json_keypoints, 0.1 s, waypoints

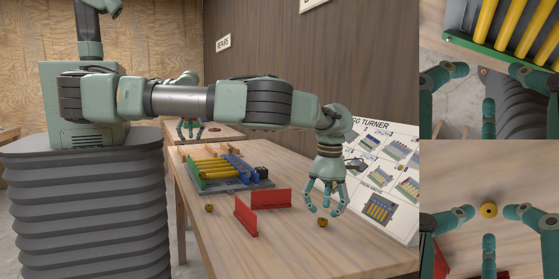R 617 -243 51, -1 1 -100, -70 -71 0, 40, tips 0 -28 147, 24 14 146, -25 14 146. L 340 302 163, 0 0 -100, 78 -63 0, 54, tips 0 35 147, 31 -18 147, -31 -18 147. Base. Camera 171 -808 387, 22 95 -21, 97 -23 -2
{"right": {"points": [618.0, -244.0, 171.1, 638.3, -221.6, 51.2, 596.2, -264.4, 51.1], "thumb": [0.0, -28.1, 146.6], "index": [24.1, 13.7, 146.4], "middle": [-24.5, 14.0, 146.4]}, "left": {"points": [340.3, 301.7, 283.3, 368.9, 278.3, 163.2, 311.2, 325.3, 163.4], "thumb": [0.0, 34.6, 146.8], "index": [30.7, -17.8, 146.7], "middle": [-30.5, -18.1, 146.6]}, "base": [0.0, 0.0, 0.000]}

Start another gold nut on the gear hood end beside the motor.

{"right": {"points": [617.8, -243.8, 168.8, 638.6, -221.7, 48.9, 596.8, -264.5, 48.7], "thumb": [0.0, -28.1, 146.5], "index": [24.7, 13.7, 146.3], "middle": [-24.7, 14.0, 146.4]}, "left": {"points": [339.9, 301.1, 283.5, 368.6, 278.0, 163.2, 310.5, 325.8, 163.8], "thumb": [0.0, 34.5, 146.9], "index": [29.9, -17.6, 146.0], "middle": [-30.2, -17.9, 146.5]}, "base": [-0.1, -0.1, -0.001]}
